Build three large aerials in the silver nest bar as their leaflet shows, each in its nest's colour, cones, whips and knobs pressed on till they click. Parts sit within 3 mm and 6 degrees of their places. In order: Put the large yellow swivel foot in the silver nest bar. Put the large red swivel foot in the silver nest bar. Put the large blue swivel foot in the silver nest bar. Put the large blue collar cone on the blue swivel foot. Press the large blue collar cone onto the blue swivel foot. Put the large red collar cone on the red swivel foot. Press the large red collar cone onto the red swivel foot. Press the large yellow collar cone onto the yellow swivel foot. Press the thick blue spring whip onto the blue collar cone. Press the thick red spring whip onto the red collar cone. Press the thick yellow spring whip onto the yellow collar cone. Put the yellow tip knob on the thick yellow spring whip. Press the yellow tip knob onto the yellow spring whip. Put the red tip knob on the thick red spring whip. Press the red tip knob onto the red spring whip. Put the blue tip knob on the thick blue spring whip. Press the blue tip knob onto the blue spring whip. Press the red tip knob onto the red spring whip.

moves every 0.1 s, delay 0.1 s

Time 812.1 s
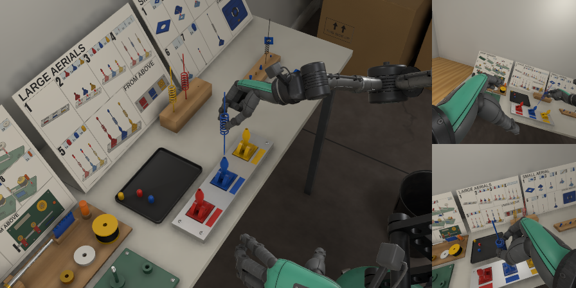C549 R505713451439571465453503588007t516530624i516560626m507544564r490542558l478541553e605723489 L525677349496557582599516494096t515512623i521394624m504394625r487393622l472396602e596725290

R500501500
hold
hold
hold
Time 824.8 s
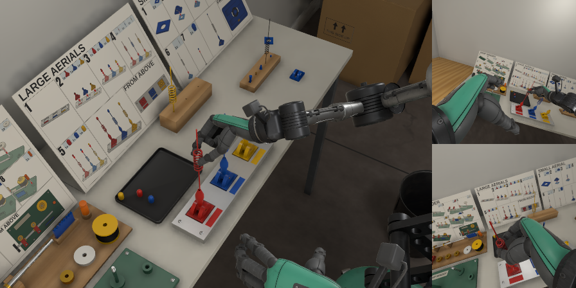C549 R490715428434566463452502588007t515531624i516560626m507545564r490542558l478541553e591724472 L525677349496557582599516494096t515512623i521394624m504394625r487393622l472396602e596725290

R500504500
R500505500
R500505500
R500505501
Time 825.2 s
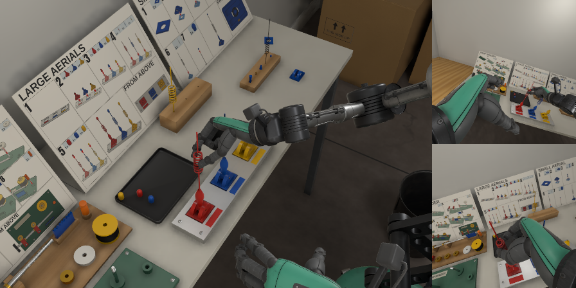C549 R490717428434566463452502588007t515531624i516560626m507545564r490542558l478541553e592724473 L525677349496557582599516494096t515512623i521394624m504394625r487393622l472396602e596725290

R500503500
R500501500
hold
hold
R501507500t502516495i502485494m500500502r500500501
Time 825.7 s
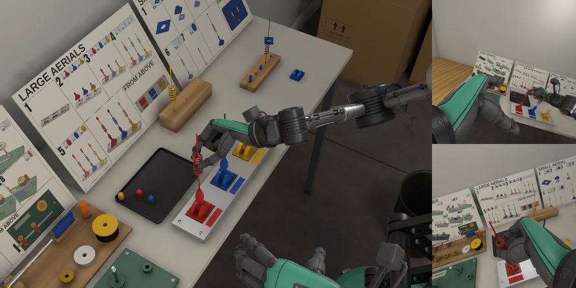C549 R490718428434566463452502588007t515531624i516560626m507545564r490542558l478541553e592725473 L525677349496557582599516494096t515512623i521394624m504394625r487393622l472396602e596725290

R501515500t504528489i505474488
R500519500t505537483i507465481m499500500r500500499
R500519500t505537482m500500498l500500499
R500515500i507465481r500501498l500501499
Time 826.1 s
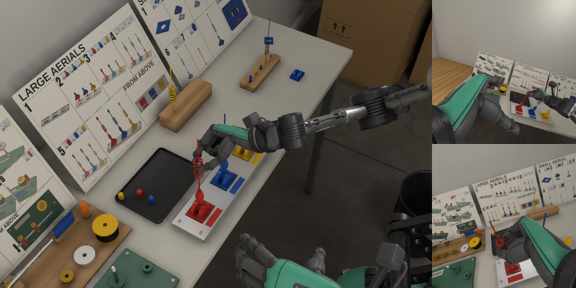C549 R490723428434566463453502588005t515532624i516559625m507544566r490542559l478541553e594726473 L525677349496557582599516494096t515512623i521394624m504394625r487393622l472396602e596725290

R500510500m500500498r500501498l500501499
R500507500i507465480e501500503
R501506500
R501508500
